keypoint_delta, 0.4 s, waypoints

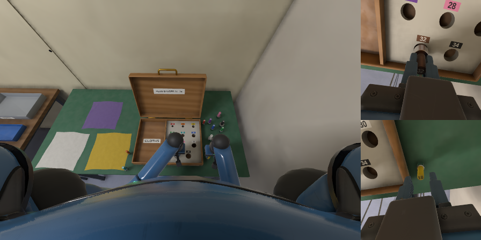R 180 783 205, 0 100 0, 100 0 0, 34. L -22 792 217, 0 100 0, 100 0 -1, 17. Base. Head 0 60. Camera 874, 0 87 50, 100 0 0

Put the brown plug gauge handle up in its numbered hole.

R500500500 L500507500484500500518500500 B500500500
